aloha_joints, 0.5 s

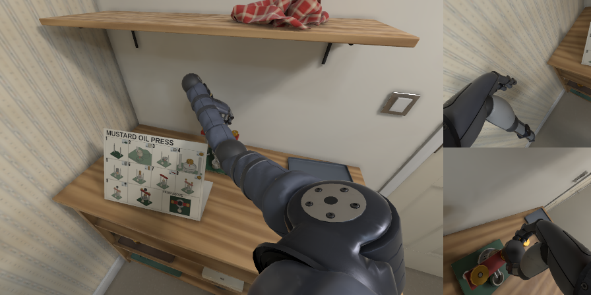R joints 60 23 6 51 -34 -115 85, 574 -552 221, 0 0 -100, -53 -85 0, 43, tips 14 17 124, 24 75 125, 6 75 125, -10 43 56, -22 41 51. L joints 88 51 -55 105 68 -98 45, 555 253 428, 0 0 -100, -100 0 0, 96, tips 15 12 123, 21 -106 124, 4 -106 125, -13 -107 122, -28 -104 102. Torso joints 800. Base. Head -47 41. Camera 107 -62 670, 51 -55 -66, -73 -68 0
[1.538, 0.899, -0.967, 1.838, 1.191, -1.711, 0.787, 1.00, 0.015, 0.012, 0.123, 0.021, -0.106, 0.124, 0.004, -0.106, 0.125, -0.013, -0.107, 0.122, -0.028, -0.104, 0.102, 1.041, 0.394, 0.102, 0.887, -0.592, -2.011, 1.488, 0.45, 0.014, 0.017, 0.124, 0.024, 0.075, 0.125, 0.006, 0.075, 0.125, -0.010, 0.043, 0.056, -0.022, 0.041, 0.051, 0.800, 0.000, 0.000, 0.000, -0.821, 0.716]

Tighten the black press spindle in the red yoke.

[1.539, 0.899, -0.966, 1.840, 1.191, -1.712, 0.789, 1.00, 0.015, 0.012, 0.123, 0.021, -0.106, 0.124, 0.004, -0.106, 0.125, -0.013, -0.107, 0.122, -0.028, -0.104, 0.102, 0.915, 0.425, 0.090, 1.113, -0.495, -1.948, 1.223, 0.52, 0.014, 0.013, 0.124, 0.024, 0.079, 0.125, 0.006, 0.079, 0.126, -0.010, 0.043, 0.056, -0.021, 0.041, 0.052, 0.800, 0.000, 0.000, 0.000, -0.819, 0.715]
